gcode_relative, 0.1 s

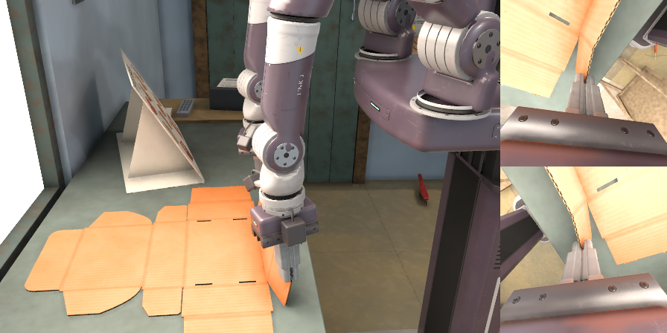R 352 -23 63, -9 -1 -100, 96 -25 -9, 5. L 345 312 66, -9 0 -100, -95 -29 9, 4. Base. Camera 448 990 574, -6 -90 -42, -100 6 -1

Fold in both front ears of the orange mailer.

T1 G91 G1 X9.6 Y-0.9 Z1.2 A1.0 B-0.3 C8.4 S0.0
T2 G91 G1 X9.7 Y1.0 Z1.2 A-1.0 B-0.3 C-8.4 S0.0
